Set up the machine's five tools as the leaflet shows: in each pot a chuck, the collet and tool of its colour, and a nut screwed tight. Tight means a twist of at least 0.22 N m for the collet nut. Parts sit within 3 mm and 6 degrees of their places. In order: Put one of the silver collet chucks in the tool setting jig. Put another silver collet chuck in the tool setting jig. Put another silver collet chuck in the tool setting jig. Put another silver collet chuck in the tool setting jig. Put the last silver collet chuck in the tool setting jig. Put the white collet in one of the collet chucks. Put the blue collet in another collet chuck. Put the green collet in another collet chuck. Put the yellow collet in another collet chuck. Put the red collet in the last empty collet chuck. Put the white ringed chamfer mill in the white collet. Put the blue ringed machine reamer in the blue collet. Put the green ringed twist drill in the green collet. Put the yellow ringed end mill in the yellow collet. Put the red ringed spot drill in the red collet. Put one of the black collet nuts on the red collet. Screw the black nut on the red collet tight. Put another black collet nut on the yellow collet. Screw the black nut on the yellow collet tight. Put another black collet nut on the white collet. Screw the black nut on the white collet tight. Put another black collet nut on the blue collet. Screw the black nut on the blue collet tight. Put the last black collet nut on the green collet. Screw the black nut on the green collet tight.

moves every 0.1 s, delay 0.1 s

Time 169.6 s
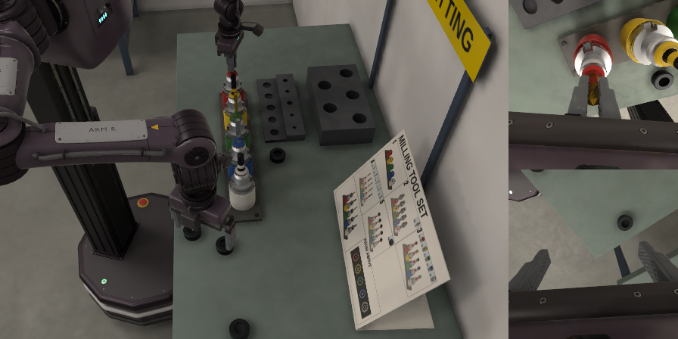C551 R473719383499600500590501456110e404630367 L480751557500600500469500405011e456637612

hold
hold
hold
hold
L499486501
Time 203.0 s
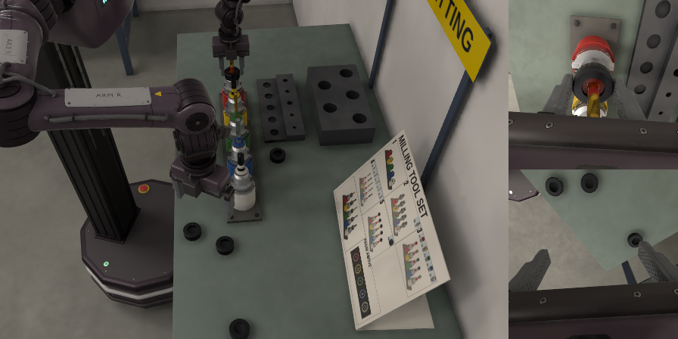C551 R471719402499600500590501456110e403630385 L480757557500600500599500487049e466649620

L499499500500552499500e506494495
L499499501500552499500
L499499501500553499500
L498499501500553499500
L498499501500552499500
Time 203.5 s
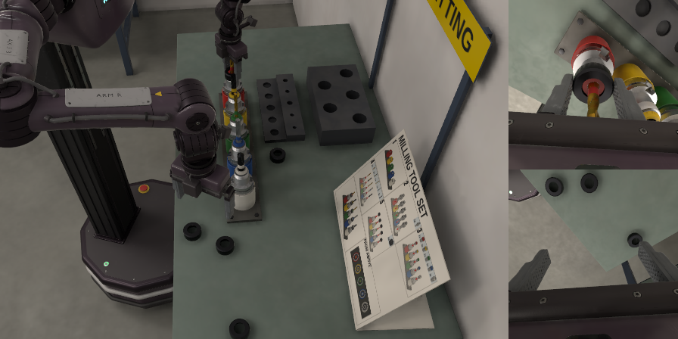C551 R471719402499600500590501456110e403630385 L480757557500600500542500409049e468646619

L498499501500553500500e506494495
L498499501500553500500
L498499502500552500500
L498499502501552500500
L498499502501553500500e508491493
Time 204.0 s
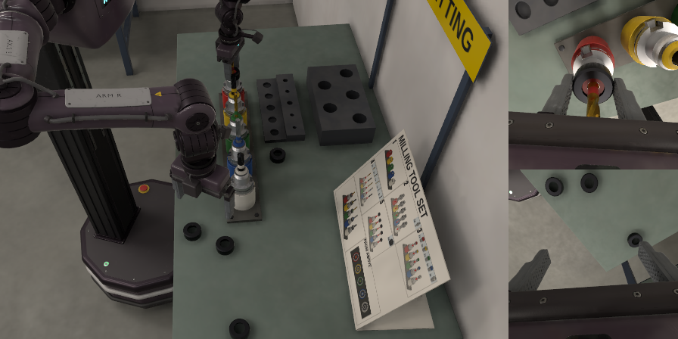C551 R471719402499600500590501456110e403630385 L480757557501600500446500416049e470643617

L499498502501553500500
L499498502501553500500e502500497
L499498502501553499500
L499498502501552499500e501500500
L499498502501553499500
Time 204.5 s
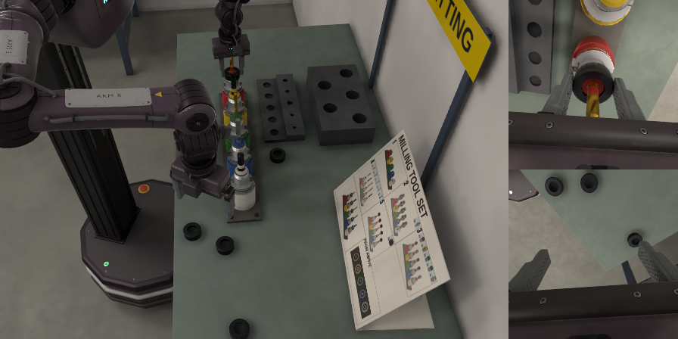C551 R471719402499600500590501456110e403630385 L480757557500600500400500500049e471642616

L500499502501553500510
L500499502501553500500
L500499502500545499500
L500499502500508499500
L499499502500468500500
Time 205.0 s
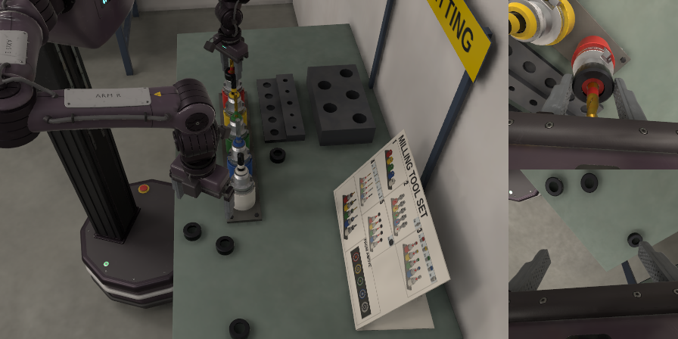C551 R471719402499600500590501456110e403630385 L480757557500600500436501577059e472640615

L499499501500451500500
L500499500500448500500
L499500500500448500500
L499500501500447500500
L499500501500447500500
